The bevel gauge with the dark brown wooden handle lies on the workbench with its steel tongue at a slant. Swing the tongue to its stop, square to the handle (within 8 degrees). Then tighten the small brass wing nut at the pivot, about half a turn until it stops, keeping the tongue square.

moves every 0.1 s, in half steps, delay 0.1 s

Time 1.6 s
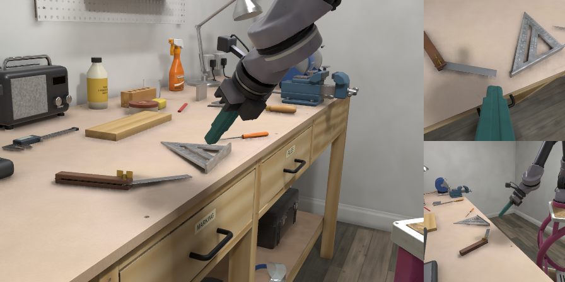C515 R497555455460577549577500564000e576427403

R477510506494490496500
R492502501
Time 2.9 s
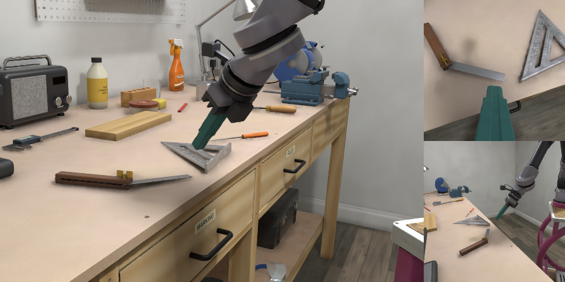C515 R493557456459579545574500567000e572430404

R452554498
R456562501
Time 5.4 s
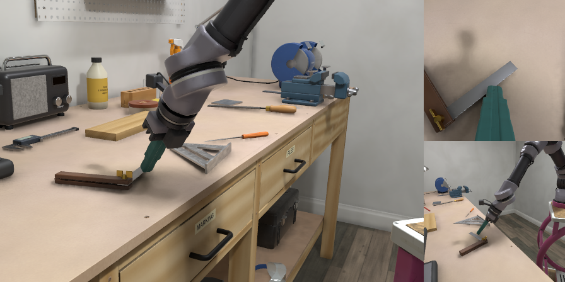C515 R468571469464582545585508553000e556449421

R496466480469564510500
R494470475471566510526
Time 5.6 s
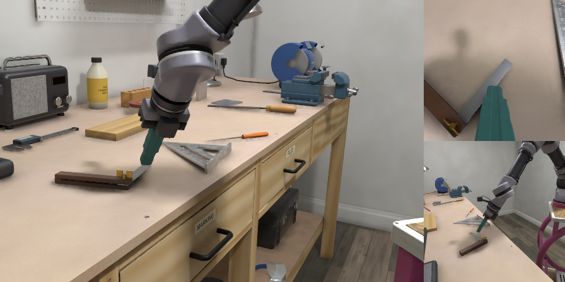C515 R468567467472586542594516530000e557449424

R492476473473566510500
R492480473473566510500
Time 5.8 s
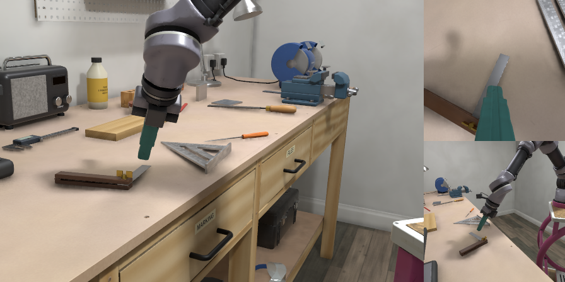C515 R467564464479590539598521504000e557450424

R490482473473566510500
R490486471475566510500
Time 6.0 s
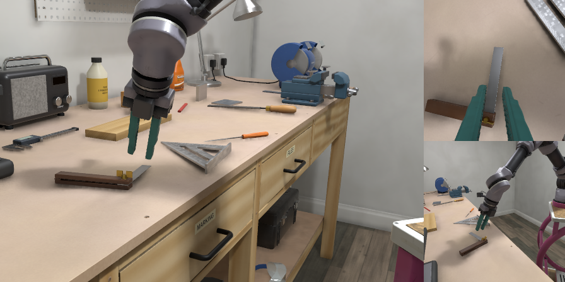C515 R466562461485593534594524476026e556451424

R490490471477568510500
R490492473479568508500
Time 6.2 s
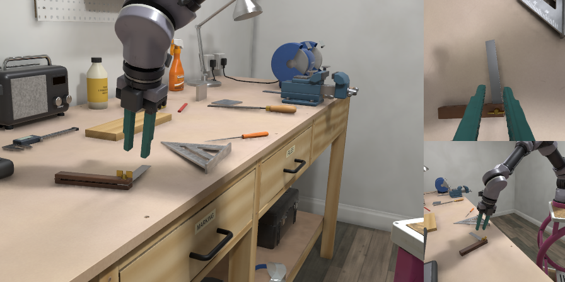C515 R464561458490596528580524445026e554453424

R492494475479568508500
R494498477479568508500
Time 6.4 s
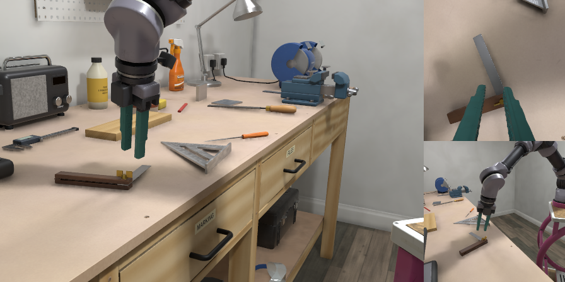C515 R463561455493597523567522429026e552455423

R494498479479568506500
R493498481480568504500
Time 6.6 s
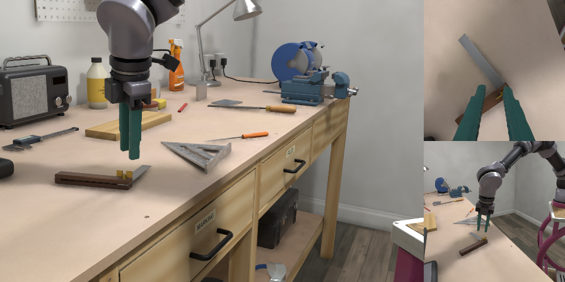C515 R462561453496598517545517413026e551457424

R495500486480570502500
R497500488480568500500
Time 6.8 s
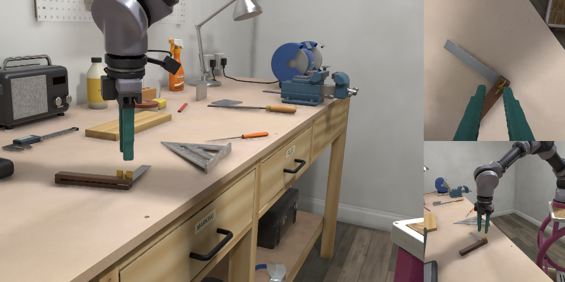C515 R461561451498599510520510403026e549460424

R499500490484554501500
R500498496490538499500
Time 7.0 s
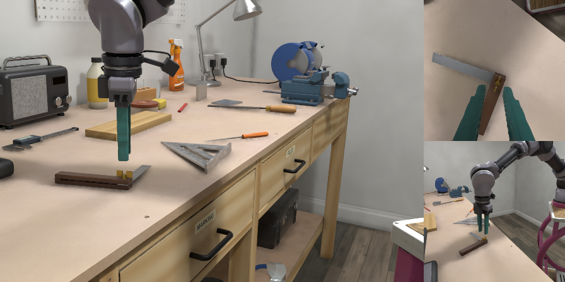C515 R461561450500600503495503400026e548462425

R502496498496520500500
hold
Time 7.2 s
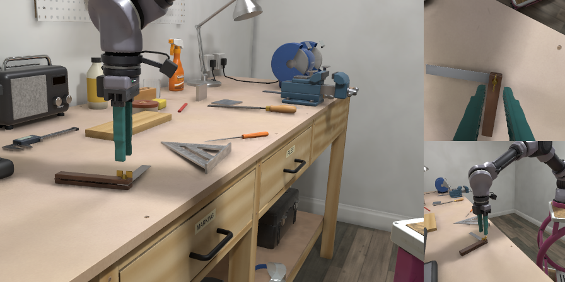C515 R461561450500600500483500401026e548462425

hold
R502498498
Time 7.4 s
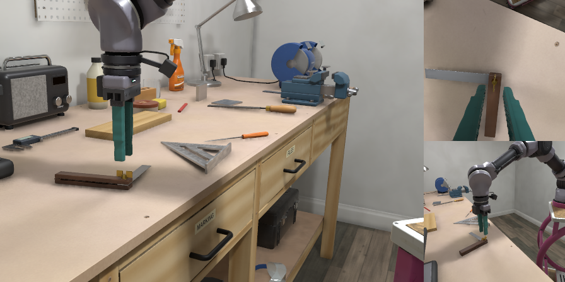C515 R461561450500600500482500402026e548462425

R502500498
R502510498
R504522498
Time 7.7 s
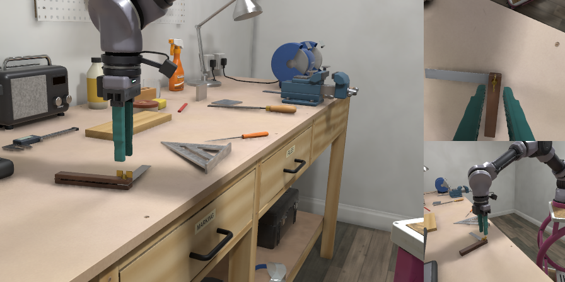C515 R461562450500600500483500402026e548463425

R504526498
R504524498
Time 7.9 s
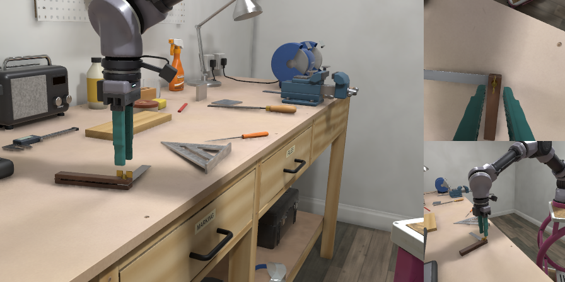C515 R461566450500600500483500402026e547464426

R502516498
R502508500
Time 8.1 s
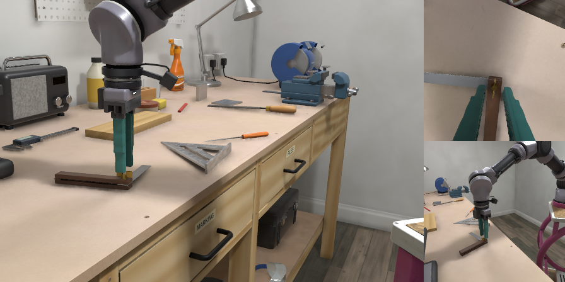C515 R461568450500600500483500402026e547465426

R502502500
hold
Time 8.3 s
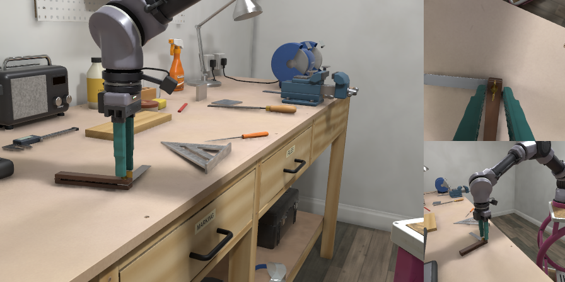C515 R461569450500600500483500402026e547465426

hold
R502498498500500500474
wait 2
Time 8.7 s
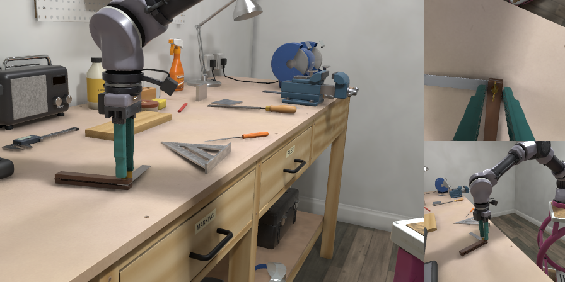C515 R461569450500600500483500402026e547465426

hold
hold
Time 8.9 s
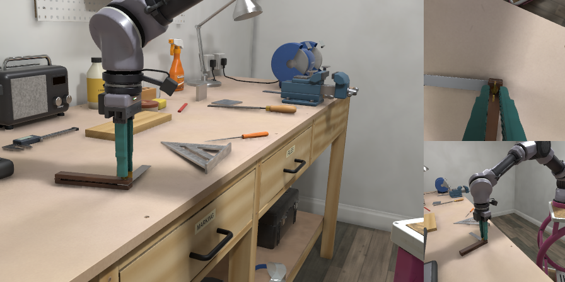C515 R461569450500600500483500401002e547465426

hold
hold
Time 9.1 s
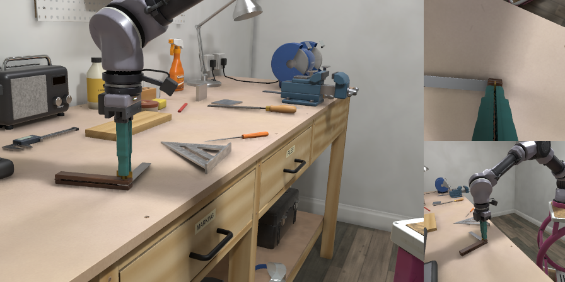C515 R461569450500600500483500401002e547465426

hold
R500500498
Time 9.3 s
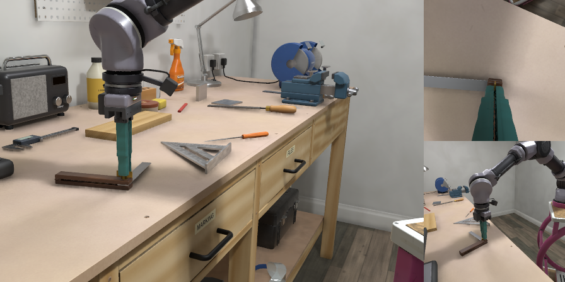C515 R461569450500600500483500401002e547465426

R500504498500504500500
R502504498500526500500
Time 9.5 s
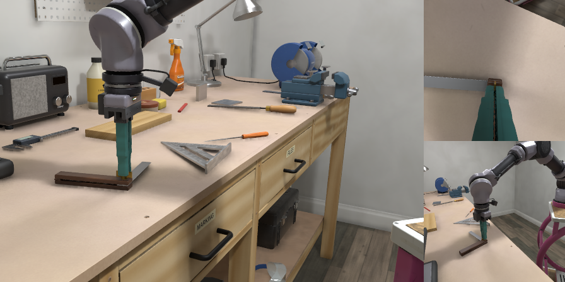C515 R461569450500600500482500402002e546466426

R502504500500554500500
R502504500500580500500
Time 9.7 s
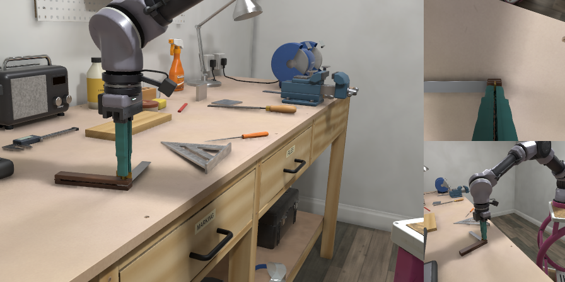C515 R461569450500600500456500410002e546466424

R502504500500598500500
R502504500500604500500
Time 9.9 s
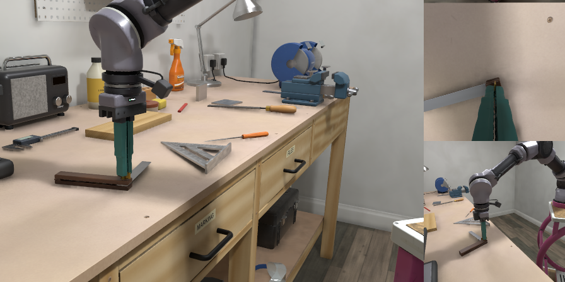C515 R461569450500600500432500426002e545466422

R504504500500606500500
R504504500500606500500
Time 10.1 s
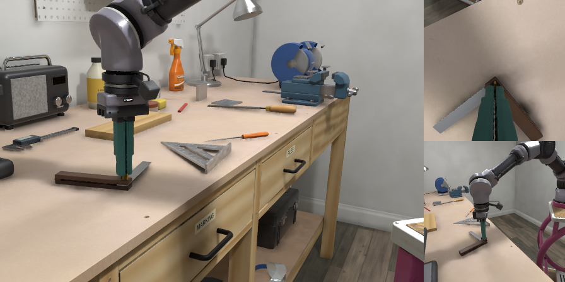C515 R461569450500600499405499468002e544466419

R504504500500606498500
R504504498500606498500
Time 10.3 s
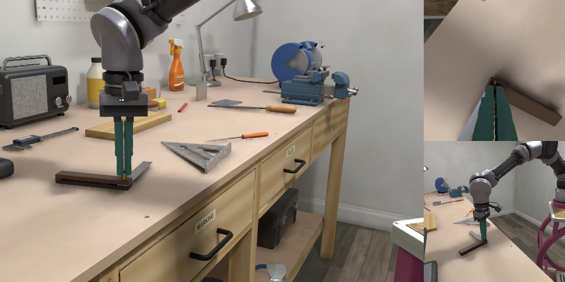C515 R461569450500600499400500497002e543466416

R504504498502606498500
R504504498500606500500e485514461
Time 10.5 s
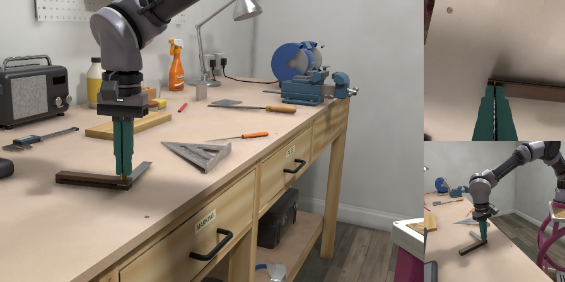C515 R461569450500600500407500536002e542467412

R504504498500606500500e487516461
R504504498500606498500
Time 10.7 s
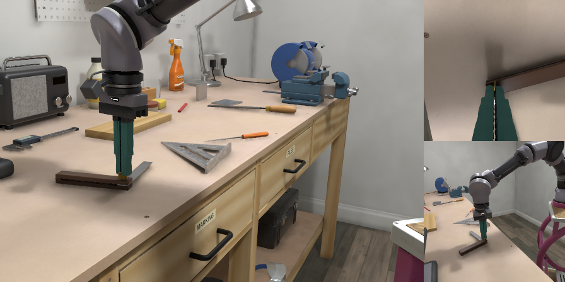C515 R461569450499600500428500570002e541468408

R504504498500606498500
R504504498500608500500
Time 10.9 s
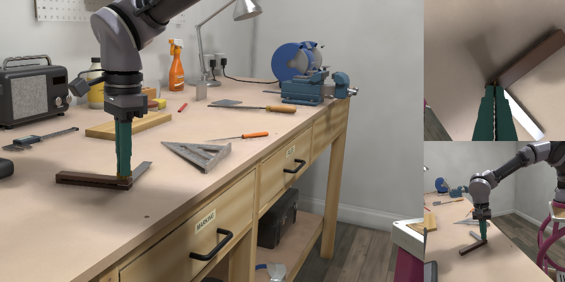C515 R461569450500600499461500592002e539470405

R504504498500604500500
R504504498500584498500
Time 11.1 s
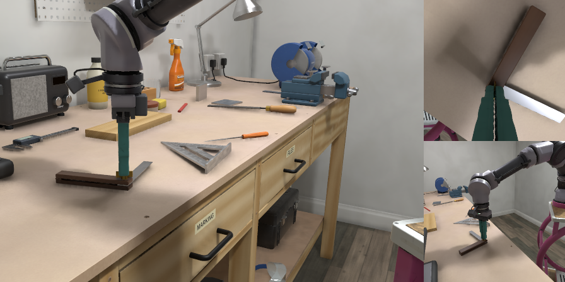C515 R461569450499600499507501600002e538472402

R504504498500560498500
R504504498500532500500
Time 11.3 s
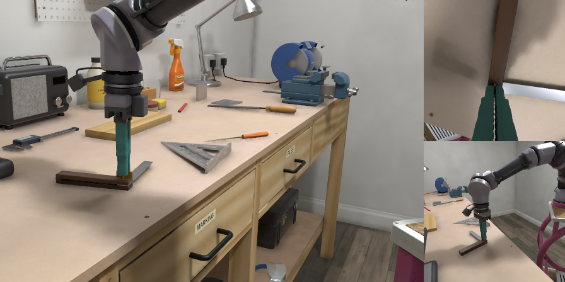C515 R461569450500600500523500597002e538473400

R504504498500512500500
hold
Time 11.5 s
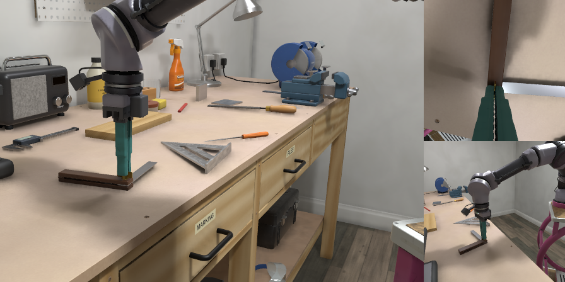C515 R461569450500600500527500596002e537473399

hold
R504500496
R504498496500500500524
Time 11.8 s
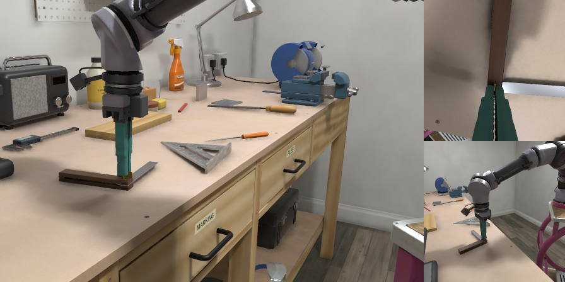C515 R461569450500600500527500596002e537473399

hold
hold
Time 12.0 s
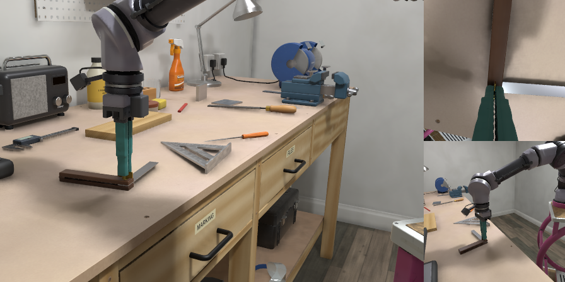C515 R461569450500600500527500596002e538473399

hold
R502494498500500500540
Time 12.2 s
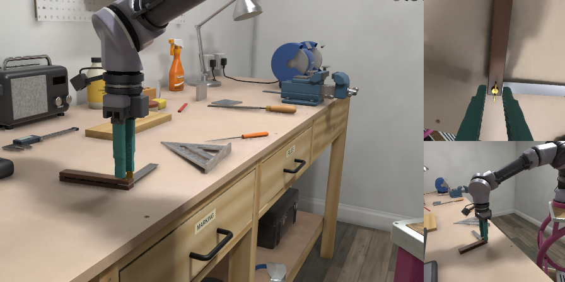C515 R461569450500600500527500596026e538473399

R502478500500500500540
R502460500502500502524
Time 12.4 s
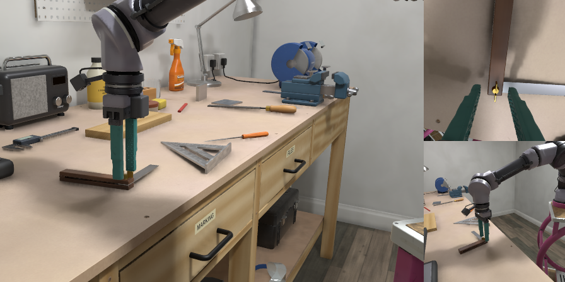C515 R461568450500600500527500596065e538472399

R506440498505500514500
R510426495510500529500
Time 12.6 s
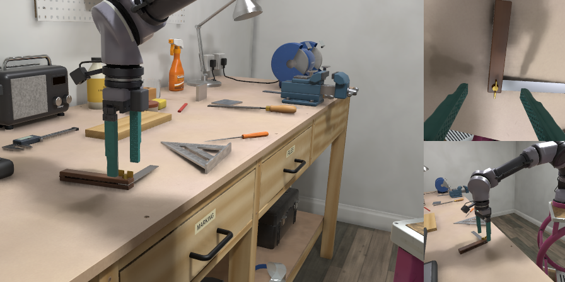C515 R461564450498600501527500596080e540467397

R519420493511500535500
R525426490511500535500
